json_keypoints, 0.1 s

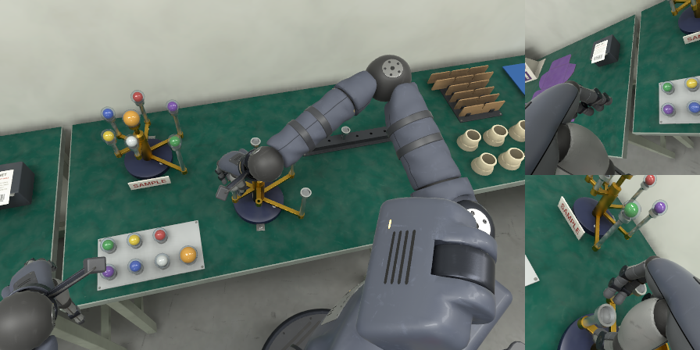R 514 -39 169, -1 0 -100, 100 0 -1, 37, tips 15 20 124, 23 73 125, 6 73 125, -10 40 66, -22 40 59. L 474 381 311, 0 0 -100, -100 0 0, 96, tips 15 12 123, 21 -106 124, 4 -106 125, -13 -107 122, -28 -104 102. Base. Camera 98 242 1008, 39 -36 -85, -67 -74 1
{"right": {"points": [514.3, -39.5, 289.4, 484.9, -38.9, 169.6, 542.4, -39.1, 169.2], "thumb": [15.2, 20.4, 124.4], "index": [23.5, 72.7, 125.4], "middle": [6.4, 73.0, 125.5], "ring": [-9.6, 40.0, 65.9], "little": [-21.9, 39.6, 58.7]}, "left": {"points": [474.5, 381.1, 431.0, 416.4, 381.0, 311.1, 532.4, 381.0, 310.9], "thumb": [15.1, 12.0, 123.1], "index": [21.1, -105.7, 124.2], "middle": [4.0, -106.2, 125.3], "ring": [-12.5, -106.9, 121.5], "little": [-28.1, -104.4, 102.2]}, "base": [0.0, 0.0, 0.000]}

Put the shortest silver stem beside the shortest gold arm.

{"right": {"points": [512.2, -61.6, 319.3, 482.9, -62.8, 199.3, 540.9, -61.5, 199.2], "thumb": [15.4, 20.5, 124.5], "index": [23.4, 72.8, 125.4], "middle": [6.4, 73.7, 125.4], "ring": [-9.6, 39.7, 65.9], "little": [-20.9, 38.7, 59.6]}, "left": {"points": [474.0, 381.0, 431.3, 415.9, 380.9, 311.3, 531.9, 380.9, 311.2]}}
